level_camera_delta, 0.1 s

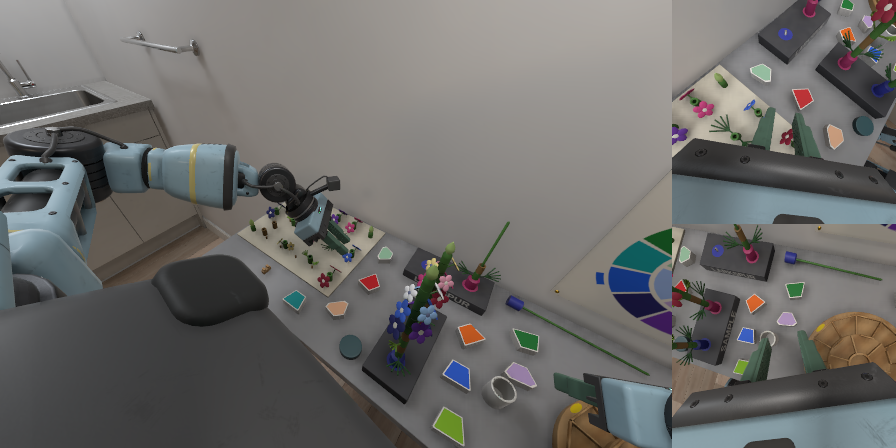R 321 375 102, 8 87 49, 98 0 -17, 38. L 17 433 408, 65 76 -9, -14 0 -99, 25. Base. Head 44 42. Camera 523, 0 67 74, 100 0 0

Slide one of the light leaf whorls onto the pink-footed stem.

R500500500 L453508511500501498500 B500500500
